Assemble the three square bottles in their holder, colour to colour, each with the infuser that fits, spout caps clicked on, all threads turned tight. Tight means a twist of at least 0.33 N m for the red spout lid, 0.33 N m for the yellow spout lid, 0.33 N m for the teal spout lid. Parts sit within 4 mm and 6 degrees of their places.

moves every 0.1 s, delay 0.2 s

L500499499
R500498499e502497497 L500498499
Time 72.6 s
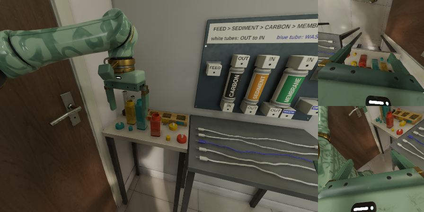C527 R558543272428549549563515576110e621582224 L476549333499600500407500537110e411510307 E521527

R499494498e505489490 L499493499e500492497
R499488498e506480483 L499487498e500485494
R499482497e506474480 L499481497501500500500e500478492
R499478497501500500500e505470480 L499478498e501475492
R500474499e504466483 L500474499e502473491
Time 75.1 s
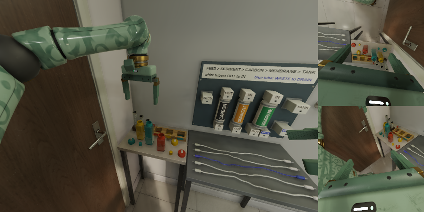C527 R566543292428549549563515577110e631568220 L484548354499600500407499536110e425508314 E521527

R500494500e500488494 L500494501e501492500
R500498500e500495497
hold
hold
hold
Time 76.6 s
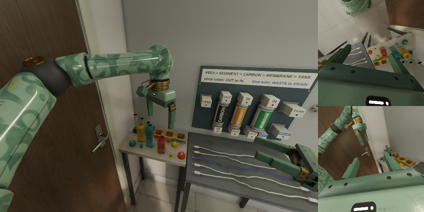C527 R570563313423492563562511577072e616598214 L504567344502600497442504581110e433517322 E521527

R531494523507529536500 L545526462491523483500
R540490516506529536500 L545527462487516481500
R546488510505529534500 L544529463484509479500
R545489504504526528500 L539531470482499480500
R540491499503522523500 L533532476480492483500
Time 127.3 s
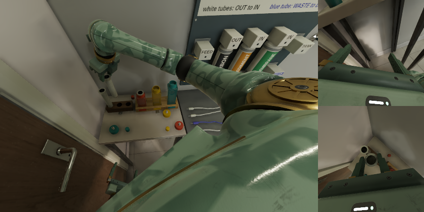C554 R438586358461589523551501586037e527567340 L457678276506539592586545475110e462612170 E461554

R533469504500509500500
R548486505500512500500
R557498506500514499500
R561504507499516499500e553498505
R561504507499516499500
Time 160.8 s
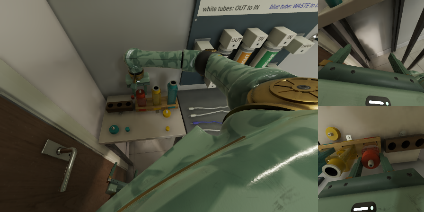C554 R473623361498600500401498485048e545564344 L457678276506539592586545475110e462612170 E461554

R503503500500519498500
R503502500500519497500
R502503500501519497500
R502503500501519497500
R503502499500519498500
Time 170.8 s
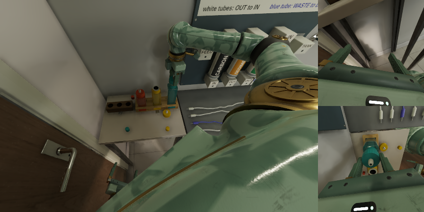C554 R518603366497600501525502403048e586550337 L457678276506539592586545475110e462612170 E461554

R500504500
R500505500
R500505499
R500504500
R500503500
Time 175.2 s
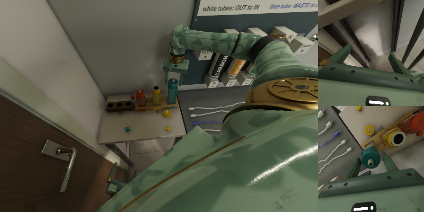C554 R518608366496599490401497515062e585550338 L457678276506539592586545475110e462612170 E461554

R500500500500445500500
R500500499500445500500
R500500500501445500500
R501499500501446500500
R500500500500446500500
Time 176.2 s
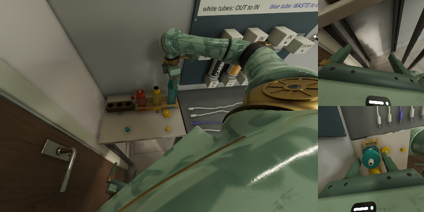C554 R518608366511599504525502403062e581556339 L457678276506539592586545475110e462612170 E461554

R500500501501446500500
R499500500501445500500
R500499500500445500500
R500499500500445500500
R499499500500445501500
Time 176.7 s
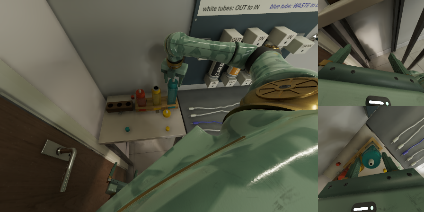C554 R518608366502599514594503467062e586557335 L457678276506539592586545475110e462612170 E461554

R499500499500445501500
R500500499500445500500
R500500499501445500500
R500499500501445500500
R500499500500450501500
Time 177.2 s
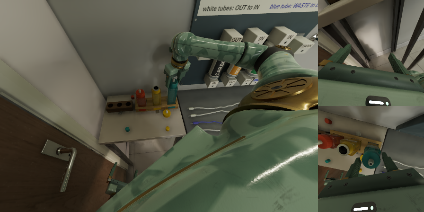C554 R518607366489599512580502560062e591555332 L457678276506539592586545475110e462612170 E461554

R500500499500458500500
R499500499500471500476
R499500499500486500500
R500499500
hold
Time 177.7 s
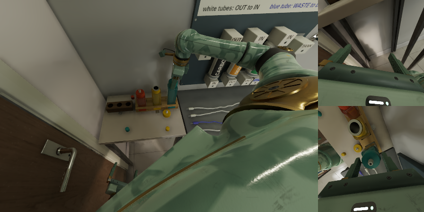C554 R518607366484599503513499599050e592556332 L457678276506539592586545475110e462612170 E461554

hold
hold
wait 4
R500499500500523500500
R500500500500545500500
R500500499500556500500
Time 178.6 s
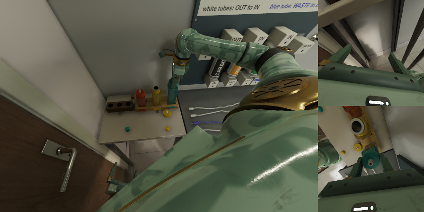C554 R518607366484599503513499599048e592556332 L457678276506539592586545475110e462612170 E461554

R500500499500557500500
R501500500499557500500
R501500500499557500500
R500500499499557500500
R500500499499557500500
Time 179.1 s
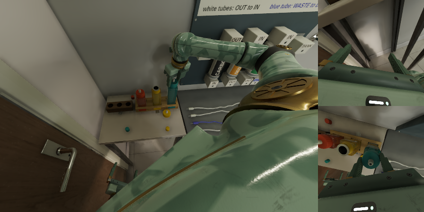C554 R518608366491599514590502544048e591555332 L457678276506539592586545475110e462612170 E461554

R500500499499557500500
R500500499499558500500
R500500499499558500500
R500500499499557500500
R500500499499557501500
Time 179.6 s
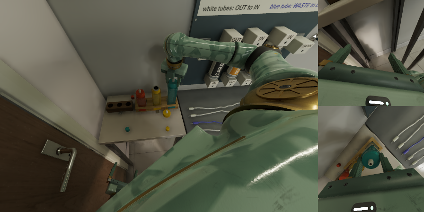C554 R518608366505599513584503446048e585557336 L457678276506539592586545475110e462612170 E461554

R500500498499557501500
R500500498499557500500
R500500499499557500500
R500500499499557500500
R500500499499557501500
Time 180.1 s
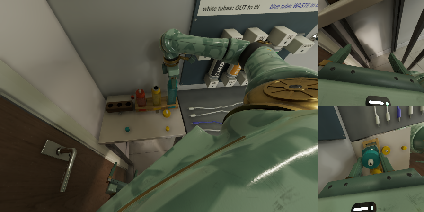C554 R518608366512599501498501400048e580555339 L457678276506539592586545475110e462612170 E461554

R500500499499557501500
R499500499499557500500
R499500499499557500500
R499500499500557501500
R499500499500557501500
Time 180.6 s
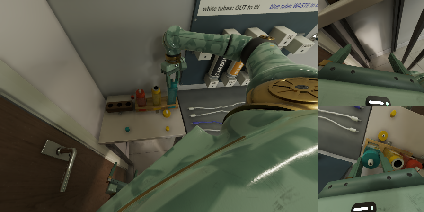C554 R518608366505599489413499450048e580552340 L457678276506539592586545475110e462612170 E461554

R499500499500557501500
R499500500499557501500
R499500500499557501500
R499500500500557501500
R499500500500553501500
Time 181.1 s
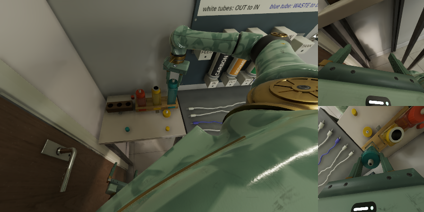C554 R518608366491599489412498548048e586549337 L457678276506539592586545475110e462612170 E461554

R500500500500534501500
hold
R499500500500502500500
hold
hold
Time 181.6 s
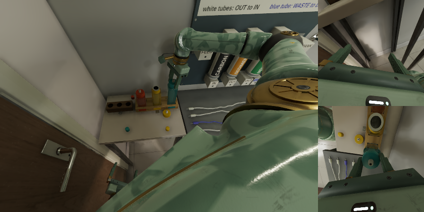C554 R518608366485599496456497590048e590547335 L457678276506539592586545475110e462612170 E461554

R500500500500500501514
hold
hold
hold
R500499499500498500500
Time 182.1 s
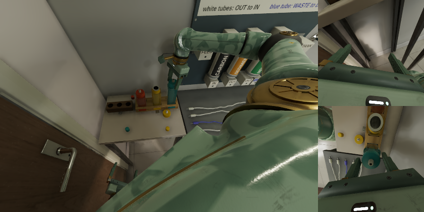C554 R517608366485599495456498590062e590547335 L457678276506539592586545475110e462612170 E461554

R500499499502488498500
R500500500503475496500
R500500500504462495500
R500500500505454496500
R501500500506450497500
R501500500506449498500
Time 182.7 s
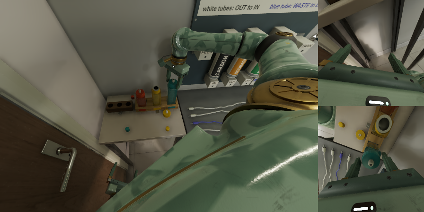C554 R517608366491600496430497571062e588548336 L457678276506539592586545475110e462612170 E461554

R500499500504449499500
R500499500502449499500
R500500500501449500500
R500500500500449500500
R500500500500449500500
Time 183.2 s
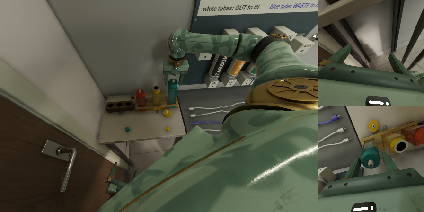C554 R518608366497600501401497488062e586550337 L457678276506539592586545475110e462612170 E461554

R500500499500450500500
R500499500501457500500
R500499500500467500476
R500500500500481500500
hold
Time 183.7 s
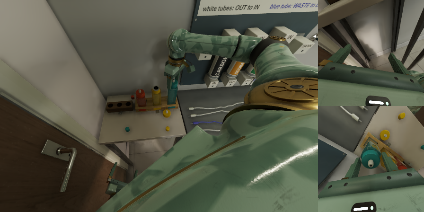C554 R518608366497600501445500416062e586551337 L457678276506539592586545475110e462612170 E461554

R500500499
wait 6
R500501500
hold
hold
R499501500500503500500
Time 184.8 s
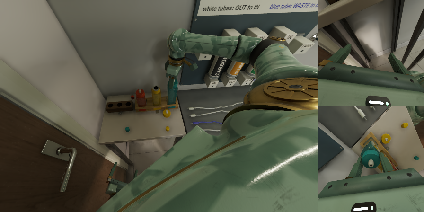C554 R518608366497600501460500408048e586551337 L457678276506539592586545475110e462612170 E461554

R500501500500519500500
R500501500500537500500
R500501500500546500500
R500502500500548500500
R500502500500548500500
R500501500500549500500
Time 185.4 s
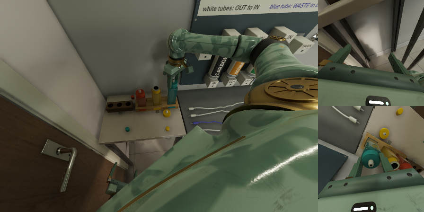C554 R518608366497600501426499433048e586551337 L457678276506539592586545475110e462612170 E461554

R500501500499549500500
R500501500499547500500
R500502499500540500500
R500501499500531500500
R500501499499522500500
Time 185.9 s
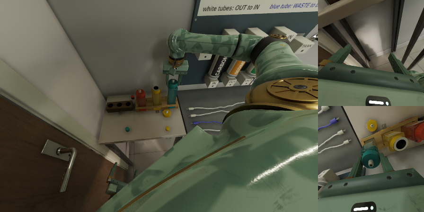C554 R518609366497600501401497513048e586550337 L457678276506539592586545475110e462612170 E461554

R500502500499515500500
R500502499500512500500
R500502499500511501500
R500502500499511501500
R500502500499511500500
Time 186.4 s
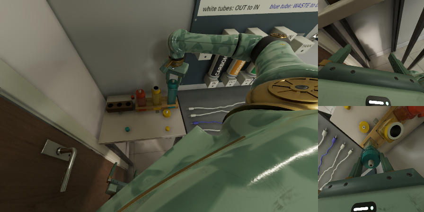C554 R518609366498600502413497549048e586549337 L457678276506539592586545475110e462612170 E461554

R500502499499511500500
R500502499499511501500
R500501499499511501500
R499502499499511500500
R499502499500509500500
